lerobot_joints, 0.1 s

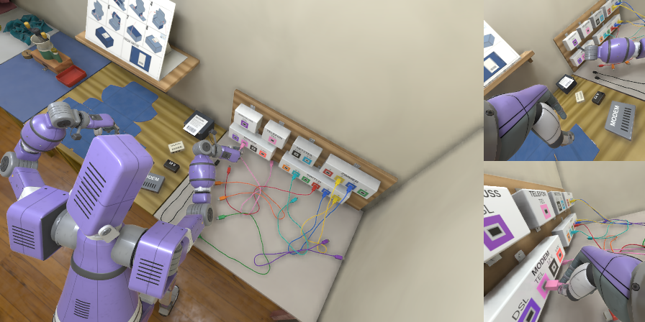R joints 71 7 -22 73 -39 -92 134, 689 -283 91, 75 -24 -62, -30 -95 -1, 0, tips 14 40 124, 16 56 126, 6 44 65, -10 41 57. L joints 84 59 -22 122 82 -94 15, 458 219 264, 0 -1 -100, -82 57 -1, 15, tips 15 -25 124, 15 -68 125, 6 -43 75, -10 -40 67. Torso joints 387. Base. Camera -61 -382 1251, 51 5 -86, 27 -96 10
{"right_j1.pos": 70.6, "right_j2.pos": 6.9, "right_j3.pos": -21.9, "right_j4.pos": 72.9, "right_j5.pos": -38.6, "right_j6.pos": -92.1, "right_j7.pos": 133.8, "right_grip.pos": 0, "right_thumb_x.pos": 14.1, "right_thumb_y.pos": 40.0, "right_thumb_z.pos": 123.8, "right_index_x.pos": 16.2, "right_index_y.pos": 55.6, "right_index_z.pos": 125.7, "right_middle_x.pos": 6.3, "right_middle_y.pos": 43.6, "right_middle_z.pos": 64.9, "right_ring_x.pos": -10.0, "right_ring_y.pos": 41.5, "right_ring_z.pos": 56.8, "left_j1.pos": 84.0, "left_j2.pos": 58.5, "left_j3.pos": -21.7, "left_j4.pos": 122.3, "left_j5.pos": 82.4, "left_j6.pos": -94.3, "left_j7.pos": 14.8, "left_grip.pos": 16, "left_thumb_x.pos": 15.0, "left_thumb_y.pos": -25.3, "left_thumb_z.pos": 124.4, "left_index_x.pos": 15.1, "left_index_y.pos": -68.0, "left_index_z.pos": 125.3, "left_middle_x.pos": 6.2, "left_middle_y.pos": -43.3, "left_middle_z.pos": 74.6, "left_ring_x.pos": -10.0, "left_ring_y.pos": -40.1, "left_ring_z.pos": 66.5, "t1.pos": 386.7, "forward.pos": 0.0, "left.pos": 0.0, "turn_left.pos": 0.0}

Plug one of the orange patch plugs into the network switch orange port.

{"right_j1.pos": 72.2, "right_j2.pos": 6.4, "right_j3.pos": -21.9, "right_j4.pos": 69.7, "right_j5.pos": -38.6, "right_j6.pos": -90.5, "right_j7.pos": 134.5, "right_grip.pos": 0, "right_thumb_x.pos": 18.6, "right_thumb_y.pos": 67.6, "right_thumb_z.pos": 110.8, "right_index_x.pos": 22.0, "right_index_y.pos": 26.6, "right_index_z.pos": 110.8, "right_middle_x.pos": 6.2, "right_middle_y.pos": 43.6, "right_middle_z.pos": 63.6, "right_ring_x.pos": -9.9, "right_ring_y.pos": 41.4, "right_ring_z.pos": 56.9, "left_j1.pos": 84.1, "left_j2.pos": 58.3, "left_j3.pos": -21.9, "left_j4.pos": 122.0, "left_j5.pos": 82.2, "left_j6.pos": -94.4, "left_j7.pos": 14.6, "left_grip.pos": 16, "left_thumb_x.pos": 15.2, "left_thumb_y.pos": -24.6, "left_thumb_z.pos": 124.7, "left_index_x.pos": 15.6, "left_index_y.pos": -68.3, "left_index_z.pos": 125.8, "left_middle_x.pos": 6.1, "left_middle_y.pos": -43.1, "left_middle_z.pos": 74.5, "left_ring_x.pos": -10.0, "left_ring_y.pos": -40.0, "left_ring_z.pos": 66.6, "t1.pos": 386.7, "forward.pos": 0.1, "left.pos": -0.1, "turn_left.pos": 0.0}
